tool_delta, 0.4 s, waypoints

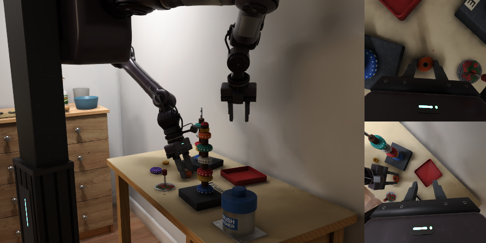R 187 221 1159, 8 93 37, 98 0 -22, 40. L 10 438 1230, 31 93 -18, -51 0 -86, 43. Base. Camera 1214, 0 20 98, 100 2 0

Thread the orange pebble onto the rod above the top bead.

R500500500500500500500 L506499487501500497490 B500500500
